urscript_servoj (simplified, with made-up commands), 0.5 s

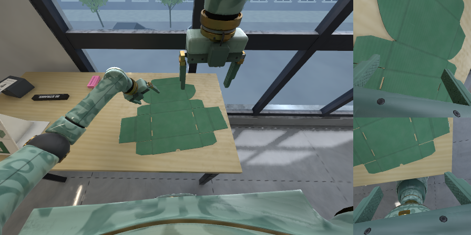R joints 124 30 -97 111 -100 107 -135, 400 -97 1141, 0 0 -100, 0 -100 0, 110. L joints 51 24 -44 82 74 -83 75, 606 117 889, 38 -38 -84, 17 -87 47, 110. Torso joints 341. Base. Camera 137 -4 1366, 57 -3 -82, -6 -100 0
right: servoj([2.1578, 0.5293, -1.6927, 1.9349, -1.7510, 1.8734, -2.3639])
right: rq_move(0)
left: servoj([0.8959, 0.4113, -0.7716, 1.4258, 1.2975, -1.4443, 1.3074])
left: rq_move(0)
set_torso([0.341])
set_base([0.000, 0.000, 0.0000])

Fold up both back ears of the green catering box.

right: servoj([2.1593, 0.5292, -1.6921, 1.9332, -1.7498, 1.8749, -2.3657])
left: servoj([1.0458, 0.4760, -1.0034, 1.3700, 1.3555, -1.6611, 1.3116])
